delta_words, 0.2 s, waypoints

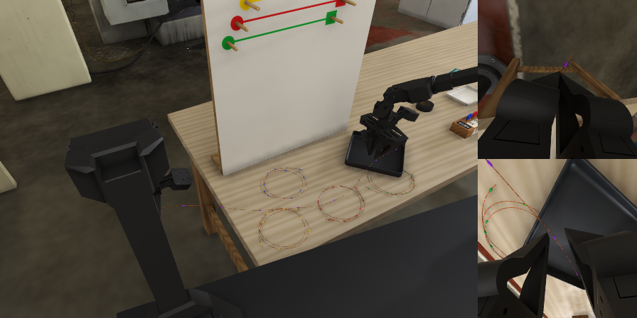R 390 670 740, -1 100 -4, -41 3 91, 22. L -257 642 519, -11 96 25, -32 -27 91, 0. Camera 1476, -3 67 74, 100 5 0

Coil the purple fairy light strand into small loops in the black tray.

R down 3 near 1 cw 4 close 1 L down 1 away 1 tipright 1
